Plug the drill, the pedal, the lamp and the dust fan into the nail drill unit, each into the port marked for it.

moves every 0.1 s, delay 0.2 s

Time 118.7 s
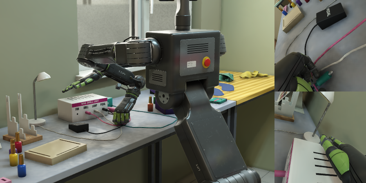C511 R435615793488596474407480471031t555604575i527645595m505654602r482645597l460622586e536565800 L483641752500600500559500581011t518472607i517435608m506457574r490460566l479461560e449556735

Lt500501500
hold
L500500500t500496500i501505500
L499501501500502500500
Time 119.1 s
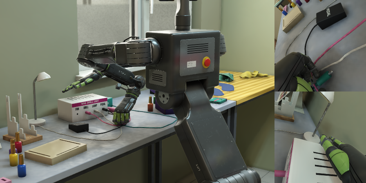C511 R435615793488596474407480471031t555604575i527645595m505654602r482645597l460622586e536565800 L483641752500600500559500581011t518472607i517435608m506457574r490460566l479461560e450556735

L499502501500503500500t500496500i501505500
Lt501496500i500500499
Li500499500
hold
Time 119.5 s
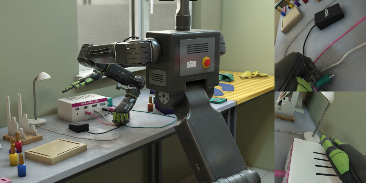C511 R435615793488596474407480471031t555604575i527645595m505654602r482645597l460622586e536565800 L483642752500600500561499579007t517470607i518439608m506457574r490460566l479461560e450556735

Lt500496499
Lt500496499
hold
L500500499
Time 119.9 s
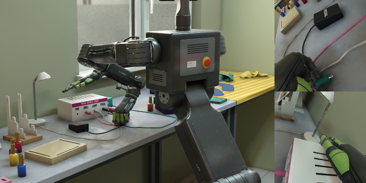C511 R435615793488596474407480471031t555604575i527645595m505654602r482645597l460622586e536565800 L483642752501600501561499579005t517467607i518438608m506457574r490460566l479461560e450556735

Lt501501499i500501499
Lt501498498i500504498m500500499r500500499l500500499
Lt501495497i501507497m500500497r500500497l501500497
Lt501493497i501507497
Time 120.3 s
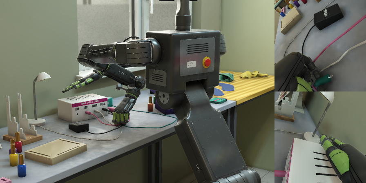C511 R435615793488596474407480471031t555604575i527645595m505654602r482645597l460622586e536565800 L483642752501600500561499579004t517466606i518438608m506457574r490460566l479461560e450556735

Lt501493497i501507497m500500497r500500497l501499497
Lm500500497r500500497l501500497
Lm500500497l500500498
L500500501t501493497m500500497r500500497l500500498
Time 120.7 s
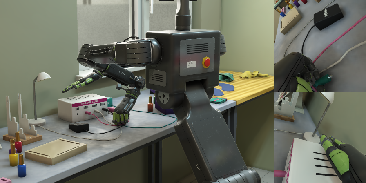C511 R435615793488596474407480471031t555604575i527645595m505654602r482645597l460622586e536565800 L483642752500600500561499579002t517466605i518441607m507457571r490460563l479461556e450556735

L498499504500502500500m500500497l500500498
L495498508500503500500m500500497r500500497l500499498
L494498511500504500500
L494498512500504500500i501507497m500499497r499499498l500499499
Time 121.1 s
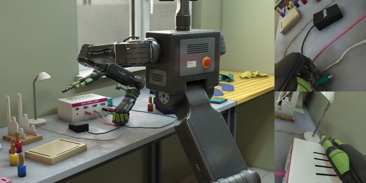C511 R435615793488596474407480471031t555604575i527645595m505654602r482645597l460622586e536565800 L482642753501600500562499578001t517465605i518441607m507456567r491460560l479461554e450556735

L494499513500504501500
L494500512500504501500
L496501509500503500500m500499499r500499499l500499499
L498500506500502500500
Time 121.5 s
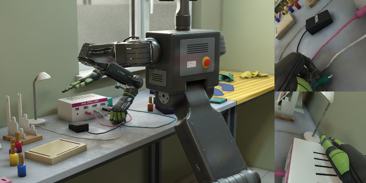C511 R435615793488596474407480471031t555604575i527645595m505654602r482645597l460622586e536565800 L479642759500600500567500574002t517465605i518441607m507456563r490459557l479459552e451555736

hold
L500500501r500499499
hold
hold
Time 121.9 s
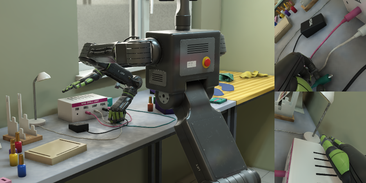C511 R435615793488596474407480471031t555604575i527645595m505654602r482645597l460622586e536565800 L478642761500600500569500572002t517465605i518441607m507455562r490458557l478458551e451555737

Lr500499500
Lt501497499i501504498m500501504r500501502l500501501
Lt501502501i500499500m500502507r500502506l500501503
Lt500505502i499496500m500501507l501502507
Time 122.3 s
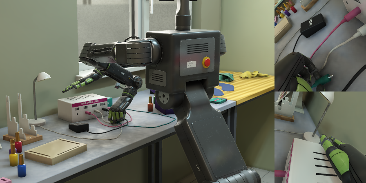C511 R435615793488596474407480471031t555604575i527645595m505654602r482645597l460622586e536565800 L478642761500600500569500572002t517465605i518441607m507455562r490458556l478458551e452555737

Lt500505502m500501508l501502507
Lt500504501i499496501r500500502
Lt500502500r500500502l500500502
Li500498501r500500502
